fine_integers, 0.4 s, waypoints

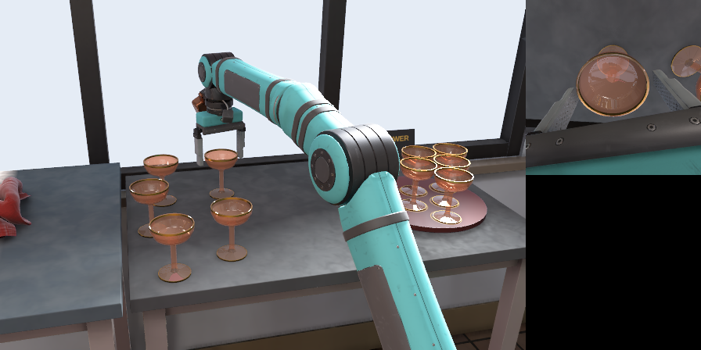R 970 -143 106, 0 0 -100, 9 100 0, 104. Camera -122 536 600, 74 -55 -39, -59 -80 1
96977,-14337,10635,-1439,-31369,8,10427

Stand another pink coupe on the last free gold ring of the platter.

96961,-14322,10720,-1441,-31422,2,8000
